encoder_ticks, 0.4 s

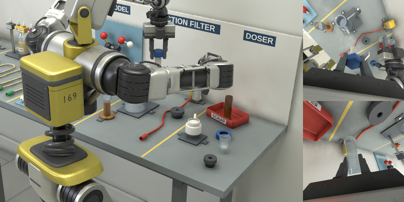R joints 84 16 -101 62 -74 33 -22, 625 29 119, 37 60 -71, -85 52 0, 30. L joints 122 23 -111 93 -61 82 -63, 440 71 272, 0 0 -100, 81 -59 1, 36. Torso joints 394. Base. Camera -757 -1086 884, 64 63 -43, 71 -70 3
3006,2228,902,2750,1211,2425,1798,30,3434,2305,789,3106,1353,2980,1332,36,394,0,0,2048

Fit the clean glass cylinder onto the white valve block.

3066,2440,921,3025,1267,2491,1708,20,3439,2305,791,3103,1357,2985,1331,0,390,0,0,2048
